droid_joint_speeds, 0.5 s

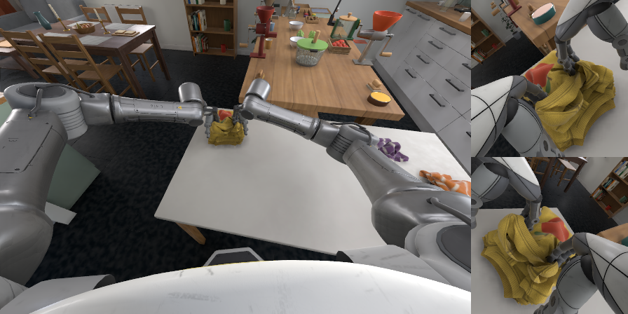R joints 56 34 -55 93 48 -73 44, 709 -80 878, -17 1 -99, 92 35 -16, 79, tips 11 3 134, 25 99 135, 6 98 135, -11 99 131. L joints 79 41 -91 94 60 -50 64, 706 55 877, -18 0 -98, -93 34 16, 79, tips 11 -3 134, 25 -99 135, 7 -99 135, -12 -99 131. Torso joints 721. Base. Camera 131 -6 1412, 60 -5 -80, -9 -100 0

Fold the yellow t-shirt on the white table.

[-0.06, 0.05, 0.00, 0.19, -0.05, -0.07, 0.10, 0.23, 0.000, 0.000, 0.000, 0.000, 0.000, 0.000, 0.000, 0.000, 0.000, 0.000, 0.000, 0.000, 0.01, 0.07, -0.04, 0.19, -0.10, -0.03, 0.16, 0.24, 0.000, 0.000, 0.000, 0.000, 0.000, 0.000, 0.000, 0.000, 0.000, 0.000, 0.000, 0.000, -0.006, 0.000, 0.000, 0.000]
